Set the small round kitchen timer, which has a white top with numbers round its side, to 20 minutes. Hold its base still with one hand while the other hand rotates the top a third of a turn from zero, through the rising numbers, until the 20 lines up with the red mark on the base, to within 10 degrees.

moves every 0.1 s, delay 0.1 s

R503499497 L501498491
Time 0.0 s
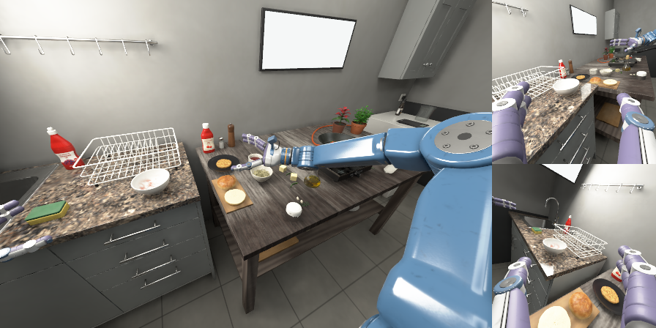C534 R501574380404506529525464590126t500425646i512574647m488574647e596530298 L378583310547505588586519453126t500575645i512426647m488426647e380554182

R506501497499499498500 L499499490498501499500
R506504492499497495500
R506508485498494491500 L502498491
R508512480497491488500
R511515478496490486500
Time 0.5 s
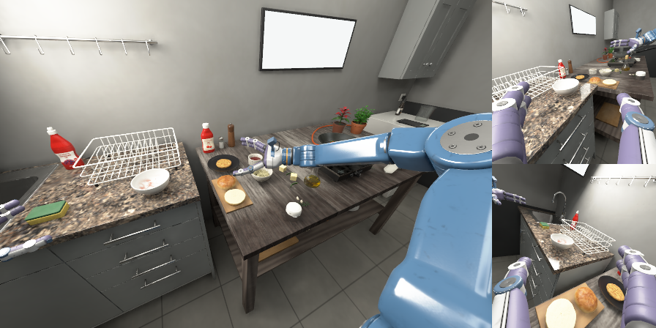C534 R503578375404518520512465593126t500425646i512574647m488574647e598530297 L377583310548506588586518452126t500575645i512426647m488426647e380553183

R514517478496491484500
R516518480496492483500
R517519482496492483500
R519518483496493483500
R521519484496494482500
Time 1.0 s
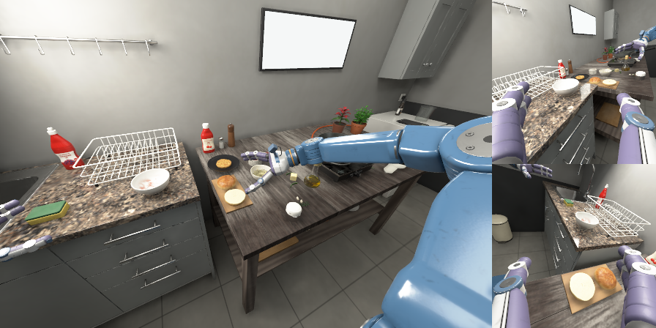C534 R509589365411546503488471595126t500425646i512574647m488574647e601530294 L377583310548506588586518452126t500575645i512426647m488426647e380553183

R523519486496495481500
R524518488497496481500
R525517490497497481500
R526517491497498481500
R527516493498498481500
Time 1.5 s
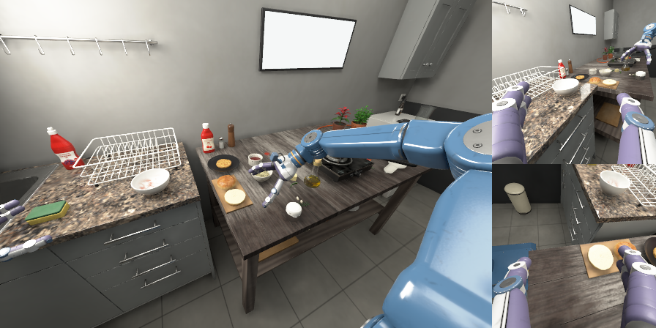C534 R521600360432573494474484595126t500425646i512574647m488574647e599528293 L377583310548506588586518452126t500575645i512426647m488426647e380553183

R529515495499499481500
R529513496499500481500
R530512498500500481500
R531511499500501481500
R531510501501502481500
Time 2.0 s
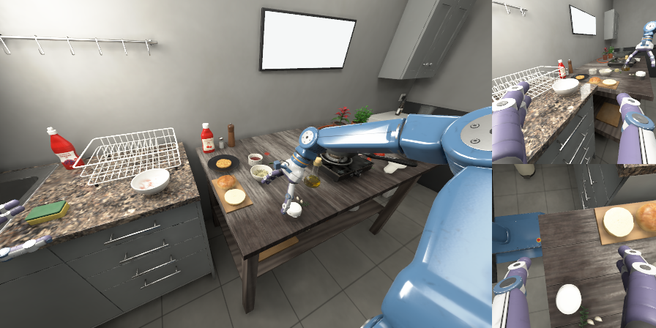C534 R536608360461592492469495595126t500425646i512574647m488574647e596525293 L377583310548506588586518452126t500575645i512426647m488426647e380553183

R532508502502502481500
R532506503502503482500
R530504503503503483500
R527502503503503485500
R522500502502502488500
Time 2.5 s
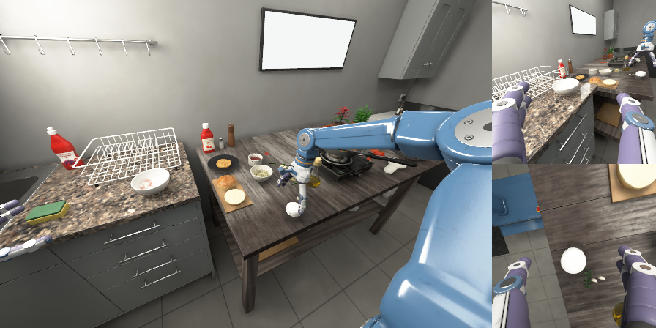C534 R552612363491600498473500596126t500425646i512574647m488574647e594524293 L377583310548506588586518452126t500575645i512426647m488426647e380553183

R516500502502502491500
R511500500
R506499498501501498500
R504498497500500499500
hold
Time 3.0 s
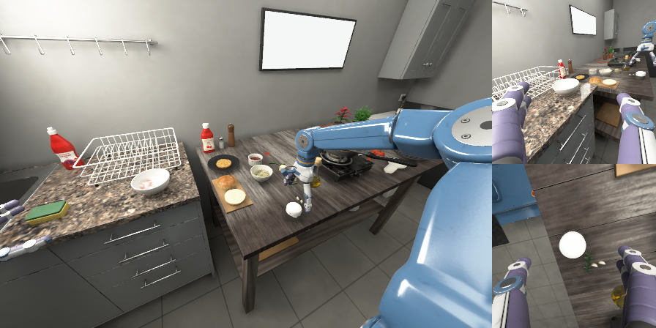C534 R556612365500600500474500597126t500425646i512574647m488574647e593523293 L377583310548506588586518452126t500575645i512426647m488426647e380553183

Rt500501500i500499500m500499500
R502506497t500512500i500488500m500488500
R503515496
R504522496t500510499i500490499m500490499
R505526496500501500500t500507499i500490499m500490499
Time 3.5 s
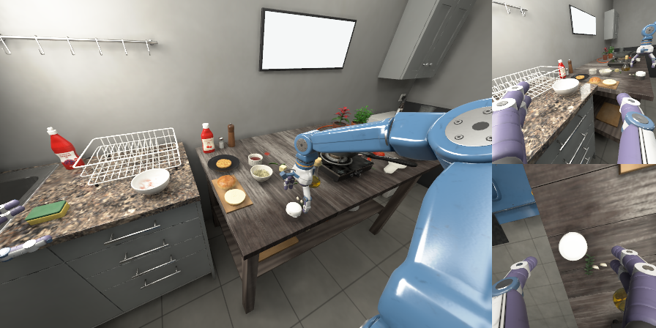C534 R556617365500600500474500596107t500437646i512561647m488561647e593525295 L377583310548506588586518452126t500575645i512426647m488426647e380553183

R504526496t500506500i500489500m500489500
R504522496t500506500i500488500m500488500
R503517496t500506500i500488500m500488500
R503512496t500507500i500488500m500488500
R503506496t500508500i500488500m500488500
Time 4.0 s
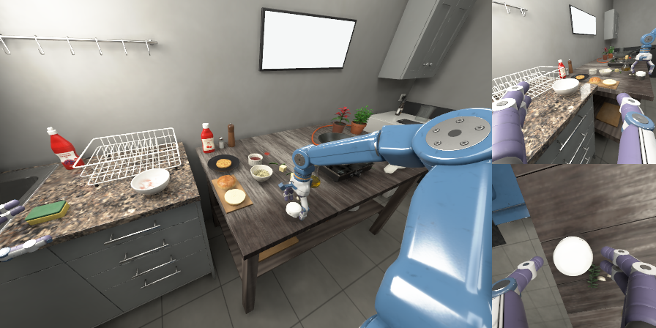C534 R557629365500600500474500597081t500446646i512544647m488544647e593529299 L377583310548506588586518452126t500575645i512426647m488426647e380553183

Rt500509500i500489500m500489500
Rt500509500i500495500m500495500
Rt500509500i500496500m500496500
Rt500509500
R504499497t500503500i500496500m500496500
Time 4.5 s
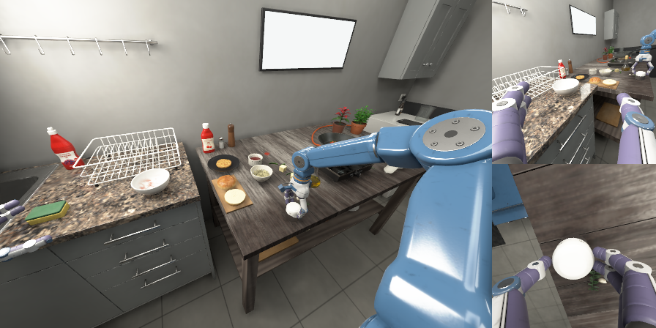C534 R557630365500600500474500597058t500460646i512535647m488535647e593529300 L377583310548506588586518452126t500575645i512426647m488426647e380553183

Rt500512498i500488498m500488498
Rt500525494i500479495m500479495
Rt500529492i500477494m500477494
Ri500477494
Rt500524494i500480495m500481495
R504498495t500520496i500482497m500483497
Rt500518497i500484497m500485497
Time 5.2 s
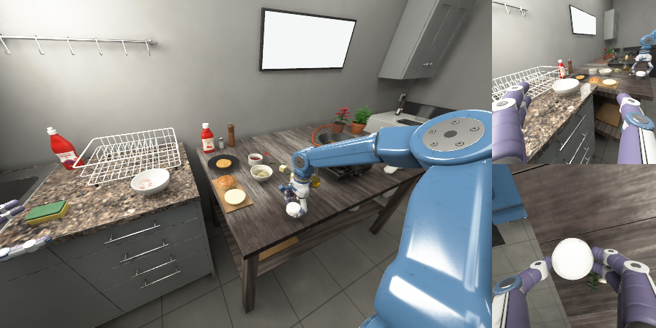C534 R557630365500600500474500597054t500461645i512532646m488532646e594529300 L377583310548506588586518452126t500575645i512426647m488426647e380553183

R504498495t500516497i500485497m500486497
Rt500515497i500486497m500487497
Rt500514498i500487498m500488498
R503496496 L503499491
R501487495500499501500t500514498i500488498 L509500492498501501500
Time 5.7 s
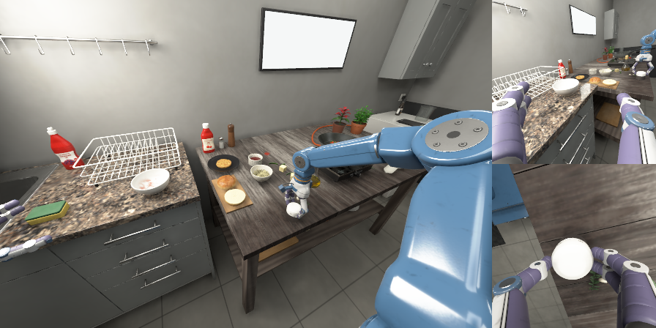C534 R557629364500600500474500597054t500461645i512532647m488532647e594529299 L377583310548506588586518452126t500575645i512426647m488426647e380553183

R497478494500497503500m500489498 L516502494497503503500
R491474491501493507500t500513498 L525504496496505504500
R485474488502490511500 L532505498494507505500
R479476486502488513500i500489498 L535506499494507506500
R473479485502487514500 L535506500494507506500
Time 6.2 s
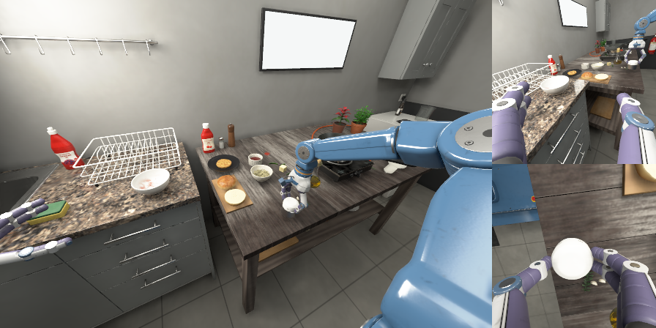C534 R548617361486599502461493592054t500460645i512532647m488532647e598526293 L391586312555516582579521443126t500575645i512426647m488426647e383544189

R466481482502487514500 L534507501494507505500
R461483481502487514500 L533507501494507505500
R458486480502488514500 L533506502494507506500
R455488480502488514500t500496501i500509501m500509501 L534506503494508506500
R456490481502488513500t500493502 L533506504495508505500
